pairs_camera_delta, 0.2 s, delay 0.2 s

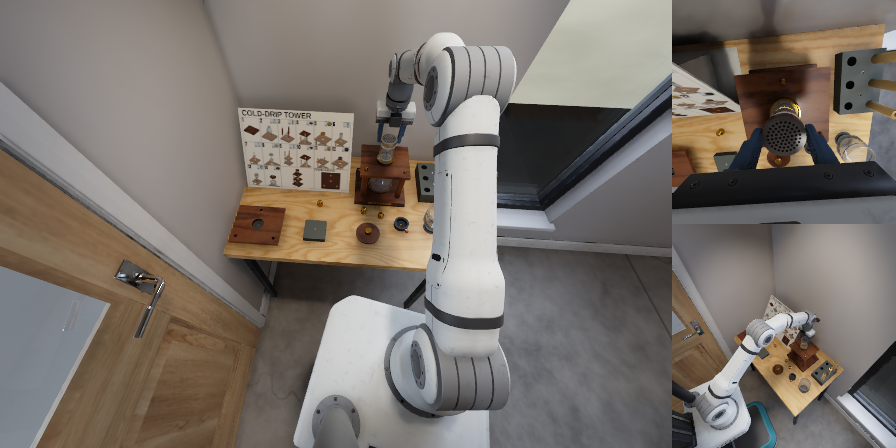R 177 -285 857, 0 52 86, 100 7 -4, 54. Camera 844, 0 -52 -85

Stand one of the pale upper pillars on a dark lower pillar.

position x=+0 y=+0 z=+1 rotation rx=+0.0 ry=+0.1 rz=+0.0 grip=+11
